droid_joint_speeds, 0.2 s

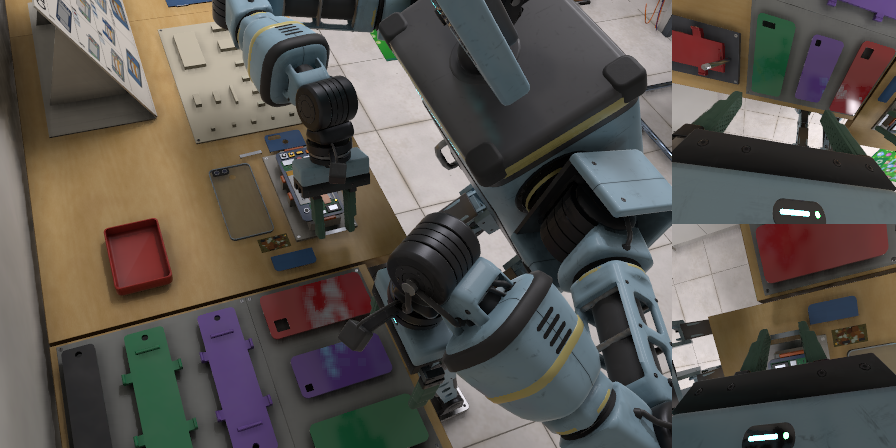R joints 125 23 -87 126 -92 68 15, 354 40 39, 0 42 -91, 100 0 0, 40. L joints 135 69 -73 123 110 -111 58, 392 327 152, 0 0 -100, 0 -100 0, 110. Torso joints 318. Base. Camera 654 612 867, -29 -55 -79, -93 35 9

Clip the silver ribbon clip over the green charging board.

[0.12, 0.36, 0.20, 0.18, 0.33, 0.11, -0.18, 0.68, 0.00, -0.01, 0.00, 0.00, 0.00, 0.00, 0.00, 0.00, 0.002, 0.000, 0.000, 0.00]
